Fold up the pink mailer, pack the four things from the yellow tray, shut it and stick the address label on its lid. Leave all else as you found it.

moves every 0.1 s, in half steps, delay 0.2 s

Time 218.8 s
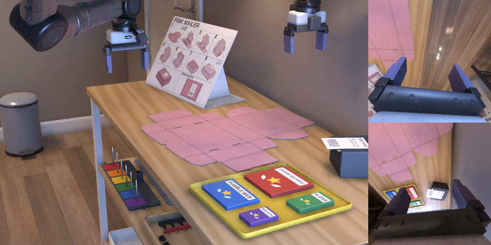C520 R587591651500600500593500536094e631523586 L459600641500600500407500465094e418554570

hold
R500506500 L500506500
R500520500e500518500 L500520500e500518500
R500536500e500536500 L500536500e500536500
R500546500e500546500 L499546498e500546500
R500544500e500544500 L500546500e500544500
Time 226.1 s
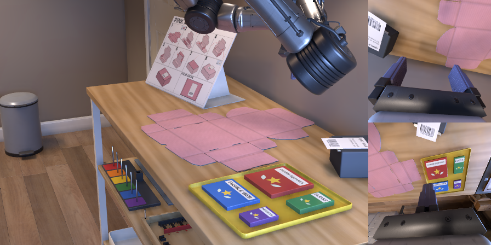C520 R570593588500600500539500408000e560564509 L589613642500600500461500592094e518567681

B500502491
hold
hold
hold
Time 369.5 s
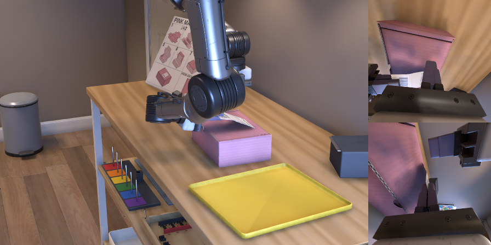C520 R524634631593520530519402506000e516591552 L537632649500600500595500531000e501557717

R496516499 L524526449
L513542464
L505540482
L502526494
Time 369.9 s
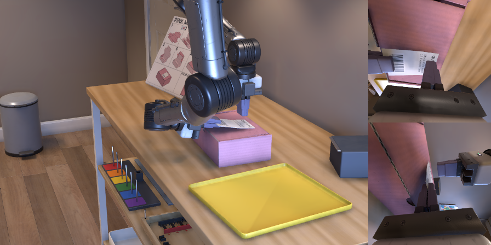C520 R523637631593520530520402506000e515591553 L542639637500600500595500531000e507562706

L502518501
L500516500
hold
R500500500500500500514
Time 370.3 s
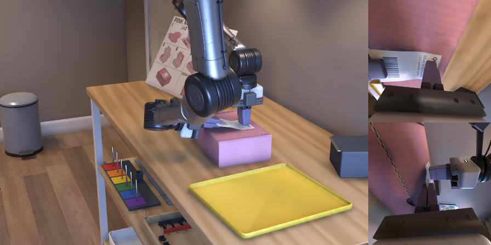C520 R523637631593521530520402506000e515590553 L542641637500600500595500531000e507564704

hold
hold
hold
hold
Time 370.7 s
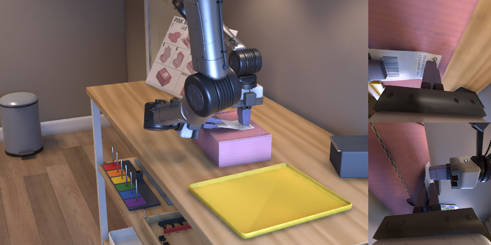C520 R523637631593521530520402506013e515591553 L542641637500600500595500531000e507564704

hold
R497500497
R486498492
R470496489 L498508499
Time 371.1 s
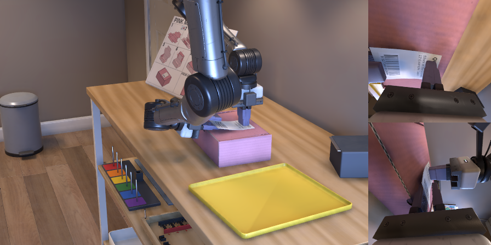C520 R523637631593521530520402506014e515591553 L542641637500600500595500531000e507564704

R447492482 L493498497
R433490479 L482488495
R453492484 L460486487e493498508
L448494485
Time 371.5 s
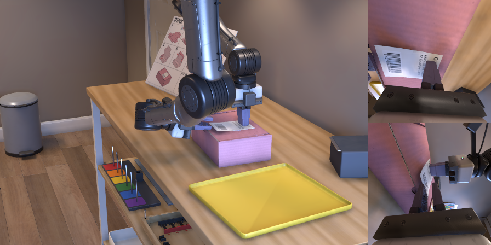C520 R513636627593521530520402506014e509591551 L540640636500600500595500531000e506564704

R503500499 L464506488
L485514494
L498516499
L502514501
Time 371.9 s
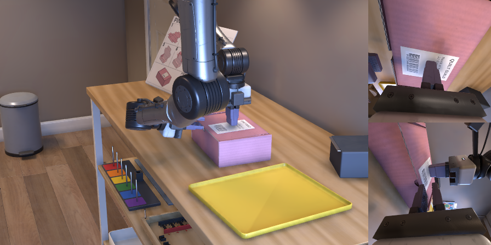C520 R511635627593521530520402506014e508591551 L533641634500600500595500531000e504565705

hold
L500506500
L494496498
R500500500 L483486494
L462486488
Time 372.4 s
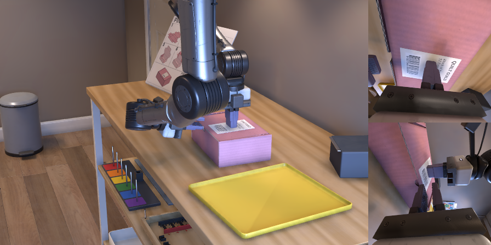C520 R511635627593521530520402506014e508591551 L533641634500600500595500531000e503566704

L448496485
L459508489
L485514494
L502514501
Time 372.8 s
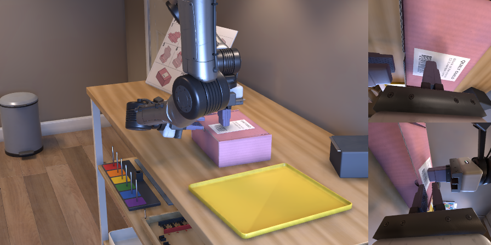C520 R511635627593521530520402506014e508591551 L524640631500600500595500531000e500568705

L502514501
hold
hold
hold
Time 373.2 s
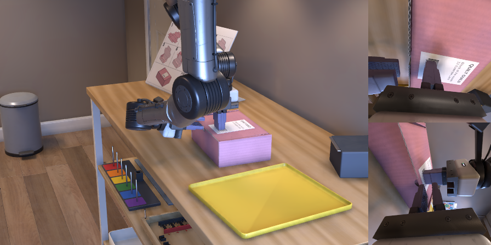C520 R511635627593521530520402506014e508591551 L524642631500600500595500531000e499568704

R499478470500500500540e500502455 L495466507
R501456441500500500540e500500415 L492428521500500500540
R508450424500500500540e498494399 L485428550500500500540
R516454425500500500540e501488402 L475454583499500502540
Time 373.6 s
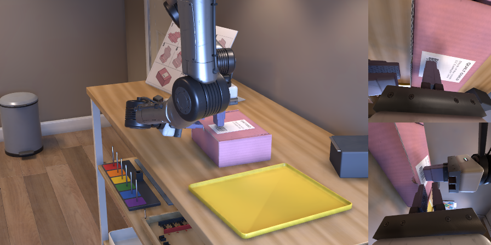C520 R511631621593521530520402506018e508592542 L523635633500600500595500531000e499566708

R522460425501500498532e515484409 L468472601499500502540
R529464423 L466480601500500500540
R536468422 L468482601500500500540
R536472422 L467484603502500501540
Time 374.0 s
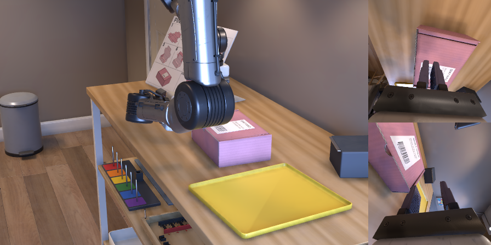C520 R516622605593521530520402506054e511588523 L517627652500600500595500531017e489555725

R536472422 L467484603502500501534e436432561
R533474429500500500500 L469484593
R523484455e526478461 L482490559
hold
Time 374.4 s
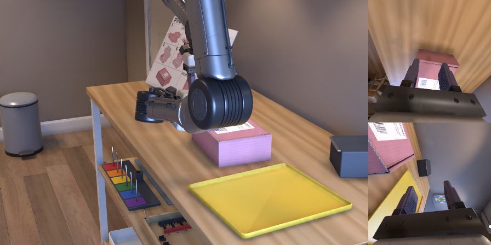C520 R523616588593521530520402506059e518581506 L510623674500600500595500531053e475541738

hold
hold
R498500499
hold
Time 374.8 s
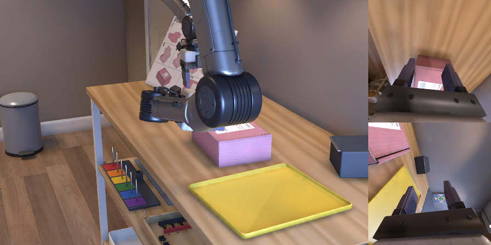C520 R524616587593521530520402506059e519580505 L509623676500600500595500531060e473539739

hold
hold
hold
hold
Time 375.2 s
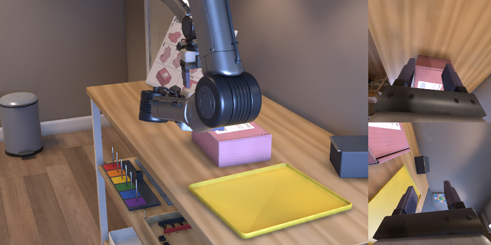C520 R524615586593521530520402506059e519580505 L509623676500600500595500531060e473539739

hold
hold
hold
hold
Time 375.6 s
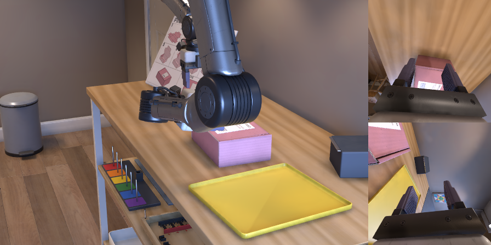C520 R524615586593521530520402506059e519580505 L509623676500600500595500531060e473539739

done
